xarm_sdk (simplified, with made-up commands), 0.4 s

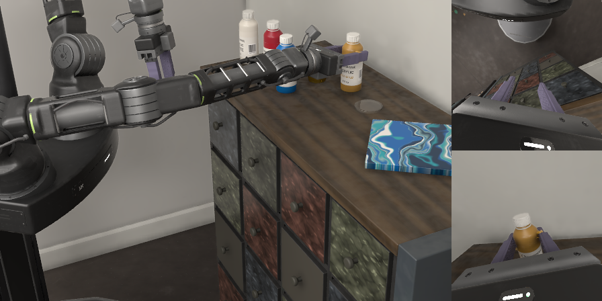R 731 379 97, 58 80 -14, 81 -58 0, 50. L 309 160 59, 17 -6 -98, 4 100 -5, 56. Camera 925 -1314 772, -27 83 -49, 96 28 -4
right.set_servo_cartesian([730.8, 379.2, 96.5, 178.0, -82.2, 56.2])
right.set_gripper_position(387)
left.set_servo_cartesian([309.0, 159.6, 58.7, -177.1, 9.6, 178.0])
left.set_gripper_position(429)

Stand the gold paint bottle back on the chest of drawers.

right.set_servo_cartesian([730.8, 378.9, 95.6, 177.9, -82.1, 56.2])
right.set_gripper_position(557)
left.set_servo_cartesian([309.1, 159.6, 58.6, -177.2, 9.6, 178.0])
